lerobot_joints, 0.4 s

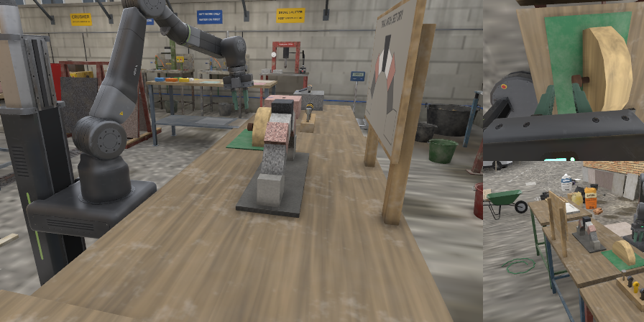R joints -61 33 71 -7 72 156, 405 432 125, 14 -1 -99, 99 -5 14, 31. Torso joints 329. Base. Camera 654 -828 333, -18 93 -32, 98 19 1
{"j1.pos": -60.9, "j2.pos": 32.9, "j3.pos": 71.3, "j4.pos": -7.4, "j5.pos": 72.4, "j6.pos": 155.6, "grip.pos": 28, "t1.pos": 329.0, "forward.pos": 0.0, "left.pos": 0.0, "turn_left.pos": 0.0}

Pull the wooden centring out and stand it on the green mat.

{"j1.pos": -61.4, "j2.pos": 30.7, "j3.pos": 66.3, "j4.pos": -7.2, "j5.pos": 79.6, "j6.pos": 155.2, "grip.pos": 89, "t1.pos": 329.0, "forward.pos": -0.2, "left.pos": 0.0, "turn_left.pos": 0.0}
